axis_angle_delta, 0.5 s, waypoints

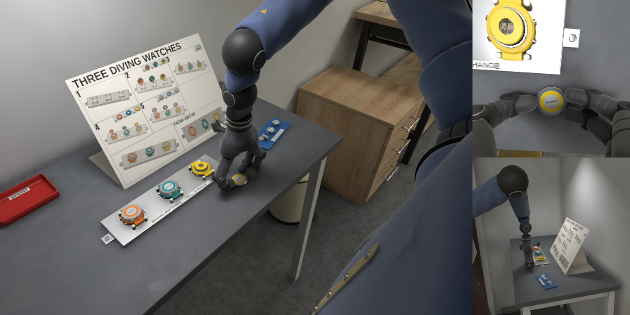R 537 -192 887, 0 0 -100, 0 -100 0, 37, tips 0 -31 159, 15 28 160, -15 28 160. Base. Camera 109 281 1511, 51 -56 -65, -74 -68 0

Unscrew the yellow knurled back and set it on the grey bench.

position: 0.0 0.0 -0.2; rotation: 0.79 -0.59 0.13 0.2; gripper: 4.4; thumb: 0.0 -0.3 0.0; index: 0.0 0.4 0.0; middle: 0.0 0.4 0.0
base: 0.0 0.0 0.0
